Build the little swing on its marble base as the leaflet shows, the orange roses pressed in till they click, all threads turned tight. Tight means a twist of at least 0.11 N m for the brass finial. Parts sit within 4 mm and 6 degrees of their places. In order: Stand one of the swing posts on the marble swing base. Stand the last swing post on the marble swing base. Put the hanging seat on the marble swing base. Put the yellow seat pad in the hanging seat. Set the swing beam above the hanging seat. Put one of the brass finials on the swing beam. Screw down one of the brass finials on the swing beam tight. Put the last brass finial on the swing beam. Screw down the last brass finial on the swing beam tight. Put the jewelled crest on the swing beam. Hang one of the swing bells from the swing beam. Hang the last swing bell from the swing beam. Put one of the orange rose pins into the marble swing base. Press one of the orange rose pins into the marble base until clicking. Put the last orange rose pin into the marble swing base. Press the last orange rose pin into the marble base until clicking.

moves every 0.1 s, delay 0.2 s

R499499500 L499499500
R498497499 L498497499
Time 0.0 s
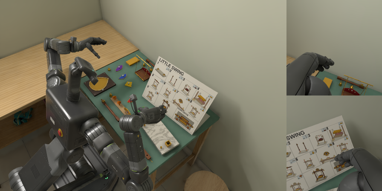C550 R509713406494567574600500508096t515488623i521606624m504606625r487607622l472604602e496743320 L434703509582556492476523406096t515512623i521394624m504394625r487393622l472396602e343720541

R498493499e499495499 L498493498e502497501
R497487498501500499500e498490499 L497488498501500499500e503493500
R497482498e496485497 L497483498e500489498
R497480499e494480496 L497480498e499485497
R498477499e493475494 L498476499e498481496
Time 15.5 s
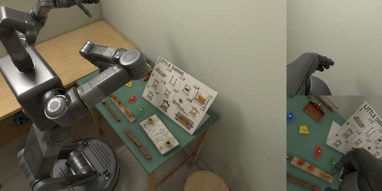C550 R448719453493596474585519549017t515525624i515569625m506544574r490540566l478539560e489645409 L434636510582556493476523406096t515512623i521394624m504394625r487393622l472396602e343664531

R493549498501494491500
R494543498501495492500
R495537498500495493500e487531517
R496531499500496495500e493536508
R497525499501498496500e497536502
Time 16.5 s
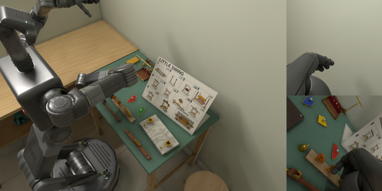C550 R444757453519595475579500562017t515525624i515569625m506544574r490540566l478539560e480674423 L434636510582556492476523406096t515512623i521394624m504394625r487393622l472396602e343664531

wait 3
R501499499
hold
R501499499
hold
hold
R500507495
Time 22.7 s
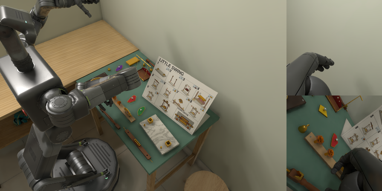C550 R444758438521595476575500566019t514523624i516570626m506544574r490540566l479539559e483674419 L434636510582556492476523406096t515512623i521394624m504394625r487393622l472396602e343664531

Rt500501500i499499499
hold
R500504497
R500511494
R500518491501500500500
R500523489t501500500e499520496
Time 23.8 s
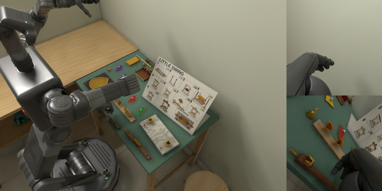C550 R445771433521595477574500567018t515524624i515569625m506544574r490540566l478539560e482684417 L434636510582556492476523406096t515512623i521394624m504394625r487393622l472396602e343664531

hold
hold
Rt500502501i500498501
Rt500503501i500497501
Rt500504500i500496500
Rt500506500i500493500
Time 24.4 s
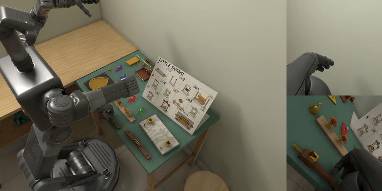C550 R445773432521595477574500567017t515525624i515569626m506544574r490540566l478539560e482685417 L434636510582556493476523406096t515512623i521394624m504394625r487393622l472396602e343664531

Rt500506500
Ri501494500
Rt500499499i501492499
R501501499t500499499i501492499
hold
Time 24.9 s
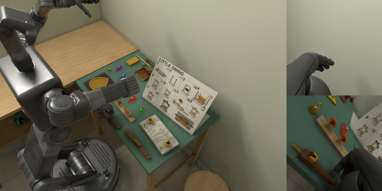C550 R445773432521595477574500567008t515530625i516561626m506544574r490540566l478539560e482685417 L434636510582556492476523406096t515512623i521394624m504394625r487393622l472396602e343664531

Rt500499500i501494500
Ri501494500
Ri501494499
Rt500506499i501493497m500500499r500500499
Rt501513497i502488495m500500497r500500497l501500497
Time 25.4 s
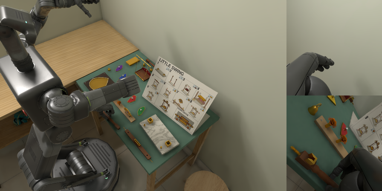C550 R445773433521595478574499567007t515528624i516556627m506544574r490540566l478539560e482685417 L434636510582556492476523406096t515512623i521394624m504394625r487393622l472396602e343664531

Rt502518495i503486493
Rm500500497r500500497
Ri503484494m500500497r500500497l501500498
Rm500500497r500500497l501500498
Rm500500497r500500497l500500498
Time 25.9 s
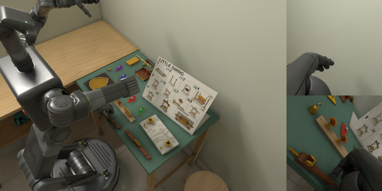C550 R445773432521595477574499567004t515530624i517554625m506544570r490540563l479539556e482685417 L434636510582556492476523406096t515512623i521394624m504394625r487393622l472396602e343664531

R499500499m500500497r500500497l500500498
R499497499
R499492499m500500497r500501497l500501498
R500486499t502514496i500487494m500500497l500501498
R500482499t502509498i500492497
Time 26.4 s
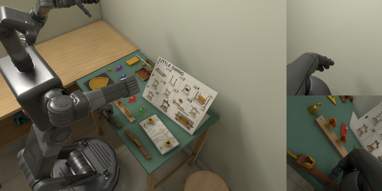C550 R445772432521595477574500567004t515530624i518554626m506544566r490540559l479540554e483684417 L434636510582556492476523406096t515512623i521394624m504394625r487393622l472396602e343664531

R501482499t502508499i500494498m500501499r499501499l500501499
R501484499r499502500
R500486499
R500490499t501507498i501492497
R500495499
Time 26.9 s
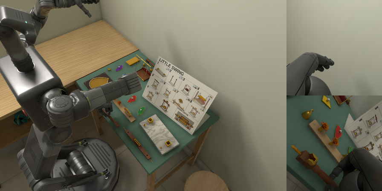C550 R445764432521595477574500567005t516530625i516555626m506545564r490542557l478541552e484679417 L434636510582556493476523406096t515512623i521394624m504394625r487393622l472396602e343664531

hold
hold
R500498499
R503491500501501501500
R506483501502501502500
